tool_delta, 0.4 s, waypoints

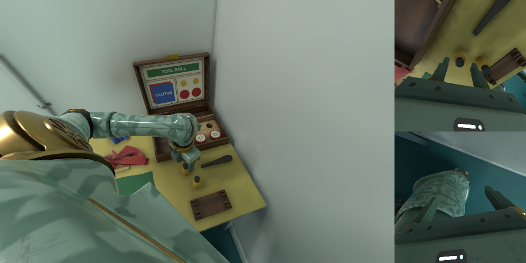R 228 781 -110, 0 100 0, 75 0 -66, 110. L -45 531 300, -1 100 0, 71 0 -71, 51. Base. Head 41 49. Camera 1388, 0 75 66, 100 0 0

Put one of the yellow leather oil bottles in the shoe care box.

R500500500 L500499542500500500494 B500500500
